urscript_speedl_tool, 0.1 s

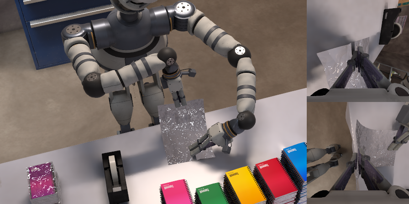R 25 1464 1300, 18 98 -6, 16 -9 -98, 1. L 70 1558 1137, -80 58 -12, -57 -81 -9, 0. Camera 1576, -4 75 66, 100 5 0

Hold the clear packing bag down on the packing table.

speedl(in_tool([0.000, 0.000, 0.000, 0.00, 0.00, 0.00]), a=5) # right
rq_move(255) # right
speedl(in_tool([0.000, 0.000, 0.000, 0.00, 0.00, 0.00]), a=5) # left
rq_move(254) # left
